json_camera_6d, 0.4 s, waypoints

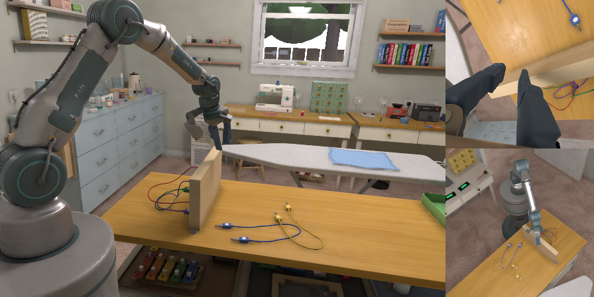R -11 -9 1187, 19 83 52, -78 45 -43, 28. Base. Camera 1382, 4 -95 -30
{"arm": {"position": [-0.011, -0.009, 1.187], "rotation": [0.594, 0.327, -0.735, -0.783, 0.445, -0.434], "gripper": 0.028}, "base": [0.000, 0.000, 0.000]}

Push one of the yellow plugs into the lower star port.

{"arm": {"position": [0.113, 0.038, 1.125], "rotation": [0.279, 0.639, -0.717, -0.960, 0.192, -0.203], "gripper": 0.028}, "base": [0.000, 0.000, 0.000]}
